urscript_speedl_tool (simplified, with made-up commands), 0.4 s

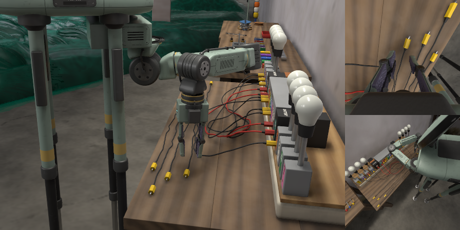R 64 519 1038, 0 100 -2, -99 0 -11, 34. Base. Camera 588, 1 37 93, 100 -2 0

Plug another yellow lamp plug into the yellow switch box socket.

speedl(in_tool([0.013, 0.013, 0.046, 0.01, -0.05, 0.56]), a=5)
rq_move(182)
set_base([0.000, 0.000, 0.000])
